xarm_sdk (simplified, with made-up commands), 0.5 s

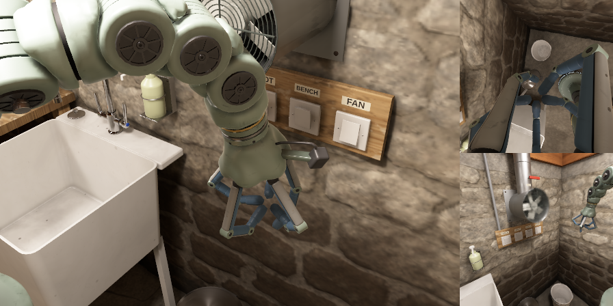R 51 -526 1214, 12 -25 -96, -2 97 -25, 9, tips 0 0 192, 15 -5 133, 9 13 133, -9 13 133, -15 -5 133. Camera -447 -392 1697, 82 -11 -56, -15 -99 -3
arm.set_servo_cartesian([50.7, -526.5, 1214.4, -165.2, 6.6, -177.0])
arm.set_gripper_position(40)
arm.move_thumb(0.0, -0.2, 191.9)
arm.move_index(14.8, -4.8, 133.1)
arm.move_middle(9.2, 12.7, 132.9)
arm.move_ring(-9.2, 12.7, 132.9)
arm.move_little(-14.8, -4.8, 133.1)

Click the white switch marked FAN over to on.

arm.set_servo_cartesian([148.5, -591.7, 1170.4, -146.1, 13.4, -171.4])
arm.move_thumb(0.0, -0.3, 191.9)
arm.move_index(15.3, -5.3, 132.6)
arm.move_middle(9.4, 12.6, 132.8)
arm.move_ring(-9.4, 12.6, 132.9)
arm.move_little(-15.3, -5.3, 132.6)
